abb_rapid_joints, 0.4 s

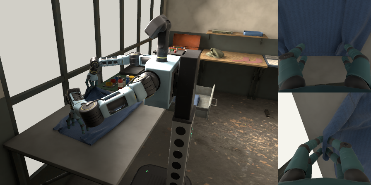R joints 83 25 -87 56 -106 76 47, 661 -205 857, 25 -7 -97, -94 23 -26, 0, tips 19 -8 132, 19 8 132, -19 6 133, -19 -9 133. L joints 62 51 -73 98 73 -88 36, 476 243 793, -3 1 -100, -99 14 3, 98, tips 19 57 131, 19 -57 131, -19 -57 131, -19 57 131. Torso joints 636. Base. Camera -223 1137 1512, 31 -86 -40, -94 -35 3
T_ROB_R: MoveAbsJ [83.1,24.5,-87.5,55.9,-106.3,75.7,47.2], vmax, fine, tool0;
T_ROB_R: g_MoveTo 0.0;
T_ROB_R: Set_thumb [19.1,-7.7,132.3];
T_ROB_R: Set_index [18.6,7.7,132.5];
T_ROB_R: Set_middle [-18.6,6.5,132.8];
T_ROB_R: Set_ring [-18.6,-9.1,132.6];
T_ROB_L: MoveAbsJ [61.7,51.4,-72.9,97.8,72.7,-88.0,36.0], vmax, fine, tool0;
T_ROB_L: g_MoveTo 97.6;
T_ROB_L: Set_thumb [18.9,56.9,130.9];
T_ROB_L: Set_index [18.6,-56.9,131.1];
T_ROB_L: Set_middle [-18.6,-56.9,131.1];
T_ROB_L: Set_ring [-18.6,56.8,130.9];
Set_torso [636.2];
Set_base [0.0,0.0,0.0];

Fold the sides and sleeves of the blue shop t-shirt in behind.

T_ROB_R: g_MoveTo 0.3;
T_ROB_R: Set_thumb [19.0,25.0,110.4];
T_ROB_R: Set_index [18.6,-36.0,95.6];
T_ROB_R: Set_middle [-18.6,-36.9,95.2];
T_ROB_R: Set_ring [-18.6,33.9,96.6];
T_ROB_L: MoveAbsJ [58.9,55.2,-73.4,105.0,72.1,-86.9,38.0], vmax, fine, tool0;
T_ROB_L: Set_thumb [18.9,56.6,130.9];
T_ROB_L: Set_index [18.6,-57.5,131.1];
T_ROB_L: Set_middle [-18.6,-57.1,131.1];
T_ROB_L: Set_ring [-18.6,57.1,130.8];
Set_base [-0.2,-0.1,0.0];
